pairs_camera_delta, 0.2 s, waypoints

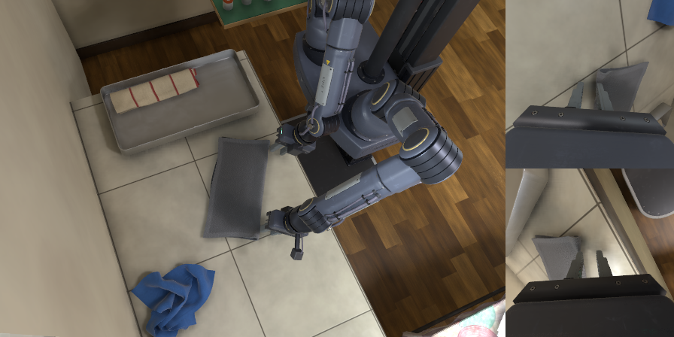R 80 -59 1331, -49 28 83, 86 29 41, 24. L 46 176 1231, -49 28 83, -86 -30 -41, 24. Base. Camera 1230, 7 -38 -92

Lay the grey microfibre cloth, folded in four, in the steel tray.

R: position x=-4 y=-11 z=-39 rotation rx=-1.1 ry=+9.1 rz=-3.8 | L: position x=-3 y=-20 z=-35 rotation rx=-1.3 ry=+9.0 rz=-3.8
